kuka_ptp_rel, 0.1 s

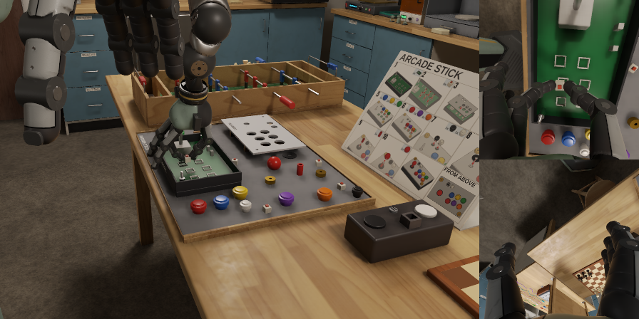R joints -39 139 48 111 -73 32 61, 493 -265 417, 0 0 -100, 0 100 0, 126, tips 0 -75 145, 23 74 147, 0 74 147, -23 74 147. L joints 82 54 -120 117 -72 -16 7, 332 323 73, -17 15 -97, 82 57 -6, 9, tips 0 15 144, 23 -77 146, 0 -12 146, -23 -77 146. Torso joints 852. Base. Camera 655 -545 507, -20 88 -44, 97 23 2

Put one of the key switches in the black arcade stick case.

L: PTP_REL {A1 -0.03, A2 -0.12, A3 0.04, A4 -0.19, A5 0.02, A6 0.07, A7 -0.06}
L: GRIP(0.0)
